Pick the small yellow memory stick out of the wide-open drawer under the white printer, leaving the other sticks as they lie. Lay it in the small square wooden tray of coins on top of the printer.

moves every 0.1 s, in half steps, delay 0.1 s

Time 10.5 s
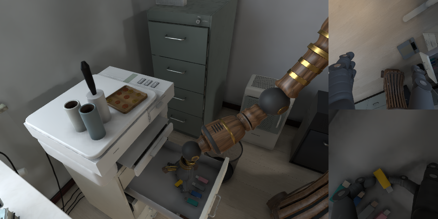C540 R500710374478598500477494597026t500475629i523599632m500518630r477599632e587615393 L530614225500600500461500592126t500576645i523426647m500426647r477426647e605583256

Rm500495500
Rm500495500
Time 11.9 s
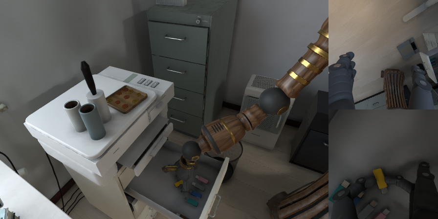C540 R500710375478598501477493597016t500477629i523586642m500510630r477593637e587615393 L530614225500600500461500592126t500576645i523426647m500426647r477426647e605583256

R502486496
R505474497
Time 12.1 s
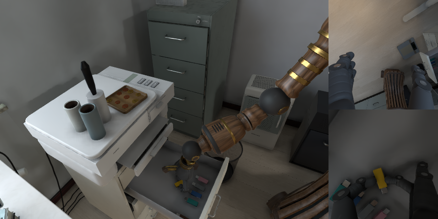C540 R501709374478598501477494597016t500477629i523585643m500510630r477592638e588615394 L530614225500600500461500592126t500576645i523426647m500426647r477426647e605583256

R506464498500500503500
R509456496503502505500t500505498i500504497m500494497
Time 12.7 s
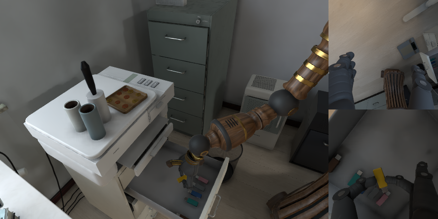C540 R505694372472596506479488597016t500477629i523585643m500511631r477587641e599620396 L530614225500600500461500592126t500576645i523426647m500426647r477426647e605583256

R534418483508508519500t500506497m500492496r500503498
R531408485507508517500i500504498
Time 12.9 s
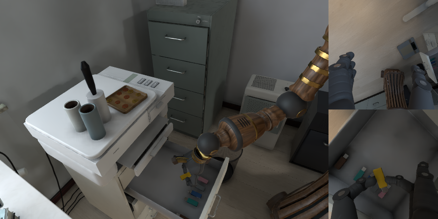C540 R508686370466593510483483597016t500477629i523586642m500511631r477587641e606622396 L530614225500600500461500592126t500576645i523426647m500426647r477426647e605583256

R525400490503506515500i500503498m500491496r500501499
R517398496501504512500t500508497m500490495
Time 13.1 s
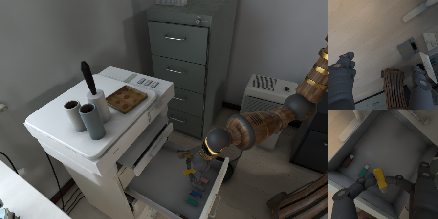C540 R511675368460591513487480597016t500477629i523588641m500511631r477588641e612624394 L530614225500600500461500592126t500576645i523426647m500426647r477426647e605583256

R510396500498502511500
R504396502496500508500i500499501
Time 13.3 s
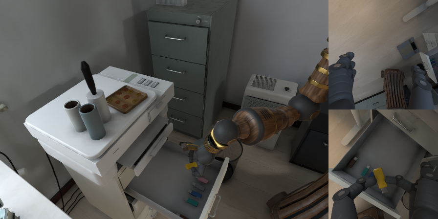C540 R513663368456589513489480597016t500477629i523589640m500511631r477585642e616624394 L530614225500600500461500592126t500576645i523426647m500426647r477426647e605583256

R500396503495500506500
R493396505496500508500
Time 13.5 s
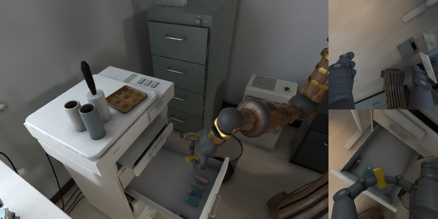C540 R513652368453588511489482598015t500478630i523589640m500511631r477584643e616624394 L530614225500600500461500592126t500576645i523426647m500426647r477426647e605583256

R486396508497500510500
R476400512497500510500t500506497i500501500m500491496
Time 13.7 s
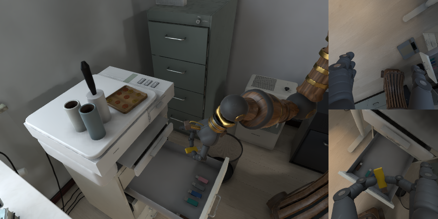C540 R512640369450586510490483598015t500478630i523588641m500511631r477584643e614624395 L530614225500600500461500592126t500576645i523426647m500426647r477426647e605583256

R468404518500500510500m500492497
R462406522503502510500t500504498i500502499m500495498r500505497
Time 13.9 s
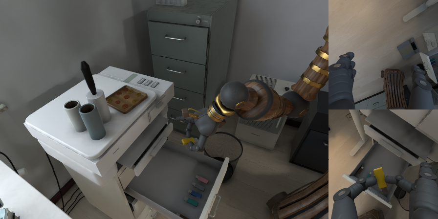C540 R509630371447584509491483598015t500478630i523588640m500511631r477584643e609623397 L530614225500600500461500592126t500576645i523426647m500426647r477426647e605583256

R451408520505502511500i500503498r500507495 L500496500
R441416520505502511500i500505497m500494497r500508494
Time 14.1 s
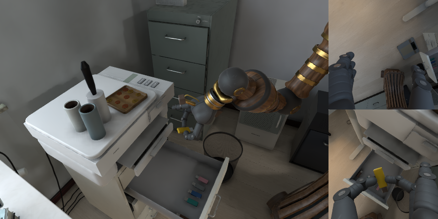C540 R505619374444582511492482598016t500478630i523588640m500511632r477585642e602621399 L530613226500600500462500592126t500576645i523426647m500426647r477426647e605583257

R433424520508502511500i500504497r500507495 L498502497
R430430525509504509500
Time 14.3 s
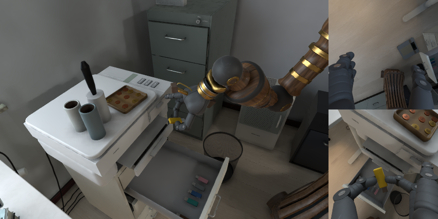C540 R498610376441579513494479598016t500478630i523591639m500511632r477587641e594618400 L530614225500600500461500592126t500576645i523426647m500426647r477426647e605583256

R427432532506504505500
R426438541503502498500i500504497r500505496
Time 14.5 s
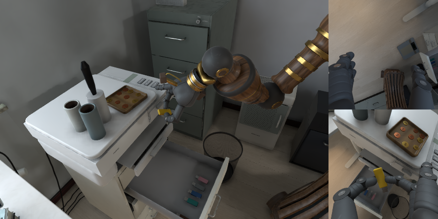C540 R490603379439577517496476597016t500477630i523590639m500511632r477589640e586614400 L530614225500600500461500592126t500576645i523426647m500426647r477426647e605583256

R423448547501502492500
R422462556497502482500
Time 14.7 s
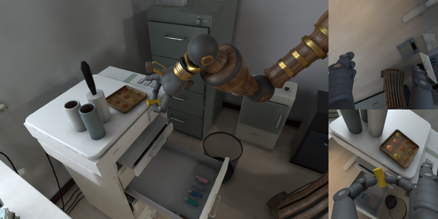C540 R483598382440578518496475597016t500477630i523590639m500511632r477590639e576607403 L530614225500600500461500592126t500576645i523426647m500426647r477426647e605583256

R422476560494500475500 L500500500
R431490559492500471500t500505497i500502499m500493496r500504497
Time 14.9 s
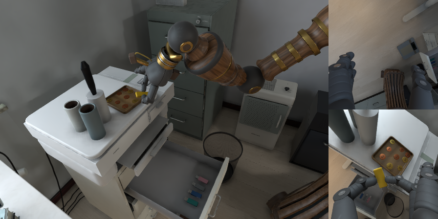C540 R473593390447583517495477597016t500477630i523592638m500511632r477589640e567599407 L530614225500600500461500592126t500576645i523426647m500426647r477426647e605583256

R439502553492502471500t500506497i500501500m500492496r500503498
R448512544493502476500i500499501r500502499
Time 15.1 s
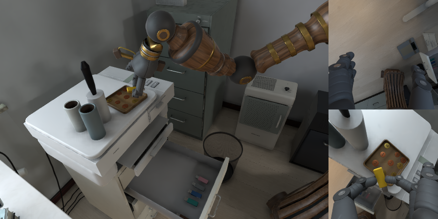C540 R465593396457589514492481598016t500478630i523593637m500511632r477589640e560591409 L530614225500600500461500592126t500576645i523426647m500426647r477426647e605583256

R460520533493500480500t500507496i500497502m500491495r500501499
R475526523495500486500m500490494r500499500
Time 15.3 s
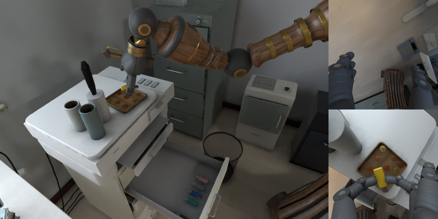C540 R460594400466593512491484598016t500478630i523592638m500511632r477590639e554583409 L530614225500600500461500592126t500576645i523426647m500426647r477426647e605583256

R489528515498500494500i500498501
R496520508i500498501m500490495r500496502
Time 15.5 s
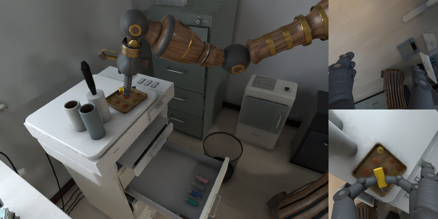C540 R458598403470595510490487599015t500478629i523590639m500511631r477589640e552579409 L530614225500600500461500592126t500576645i523426647m500426647r477426647e605583256

R500508503500500500500i500497502r500494504
R502498499t500505497i500495503m500493496r500493504
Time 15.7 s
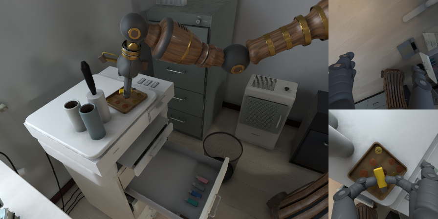C540 R457600403470595510490487599015t500478629i523589640m500511631r477588640e552580409 L530614225500600500461500592126t500576645i523426647m500426647r477426647e605583256

Rt500504498i500497502m500495498r500496502
Ri500501499r500501499
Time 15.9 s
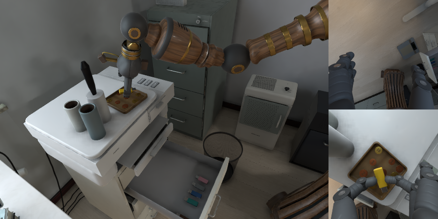C540 R458599403470595510490487599015t500478629i523586642m500511631r477583643e552579409 L530614225500600500462500592126t500576645i523426647m500426647r477426647e605583256

hold
R502504499i500503498m500494497r500504498
